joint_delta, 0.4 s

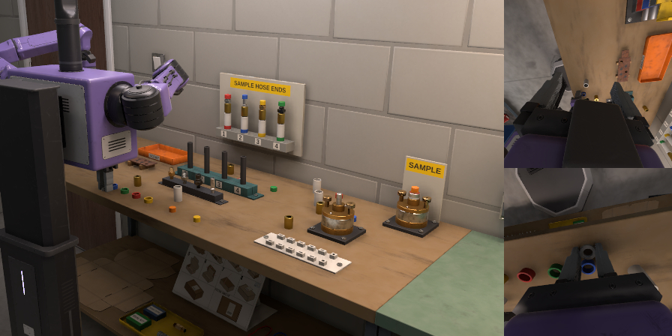R joints 103 -21 58 93 -61 -62 132, 281 147 12, 0 0 -100, 15 99 0, 29. L joints 153 78 45 111 61 129 -133, 419 387 307, 0 0 -100, 89 -46 0, 94. Torso joints 779. Base. Camera -957 -1215 646, 81 50 -30, 53 -85 2

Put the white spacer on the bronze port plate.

R544580583574537413511471 L500501500501499500500500 B500500500
